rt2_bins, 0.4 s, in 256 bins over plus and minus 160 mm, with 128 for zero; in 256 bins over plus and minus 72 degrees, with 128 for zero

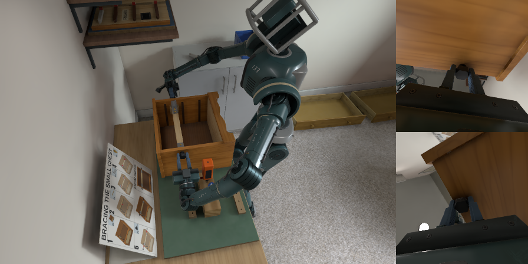R 515 -69 979, -25 97 0, -18 -5 -98, 29. L 415 317 978, 24 -94 24, 96 26 8, 29. Base. Camera 297 946 1850, 5 -67 -75, -100 -8 0

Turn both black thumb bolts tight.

0 128 128 128 124 145 128 193 128 128 128 132 111 128 193 128 128 128
